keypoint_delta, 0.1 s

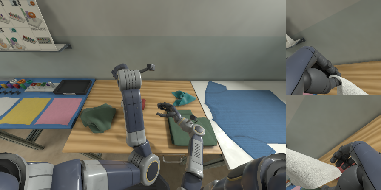R 103 546 355, -98 9 18, 18 0 98, 50, tips 15 14 124, 21 79 126, 4 79 126, -13 80 122, -28 82 109. L -89 356 432, -2 91 42, 47 38 -80, 0, tips 15 -40 125, 22 -51 126, 3 -49 126, -13 -47 122, -28 -49 109. Base. Head 0 49. Camera 846, 0 75 66, 100 0 0

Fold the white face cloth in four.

R500500500499500496501500505t500500500i500500500m500500500r500500500l500500500 L501500508499501497495502495t504462480i497522490m502511494l500499500 B500500500 E500500
